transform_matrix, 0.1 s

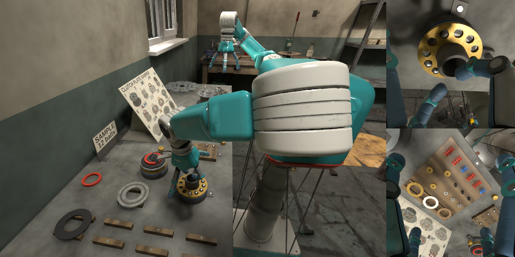R 279 -292 1152, 0 0 -100, 0 100 0, 126, tips 0 -72 123, 71 0 123, 0 71 123, -71 0 123. L 378 286 938, -13 -19 -97, 84 -54 -1, 18, tips 0 16 111, 91 0 113, 0 -15 111, -94 0 110. Camera 318 713 1366, 11 -85 -51, -99 -13 1
right matrix: -1.000 -0.001 0.004 0.279 -0.001 1.000 -0.004 -0.292 -0.004 -0.004 -1.000 1.152; gripper: 0.126; thumb: 0.000 -0.072 0.123; index: 0.071 0.000 0.123; middle: 0.000 0.071 0.123; ring: -0.071 0.000 0.123
left matrix: 0.527 0.839 -0.132 0.378 0.818 -0.544 -0.190 0.286 -0.231 -0.007 -0.973 0.938; gripper: 0.018; thumb: 0.000 0.016 0.111; index: 0.091 0.000 0.113; middle: 0.000 -0.015 0.111; ring: -0.094 0.000 0.110

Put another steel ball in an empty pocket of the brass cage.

right matrix: -1.000 -0.001 0.004 0.280 -0.001 1.000 -0.003 -0.292 -0.004 -0.003 -1.000 1.152
left matrix: 0.541 0.834 -0.105 0.385 0.821 -0.551 -0.146 0.234 -0.180 -0.007 -0.984 0.942; gripper: 0.020; thumb: 0.000 0.017 0.111; index: 0.093 0.000 0.111; middle: 0.000 -0.017 0.111; ring: -0.095 0.000 0.109
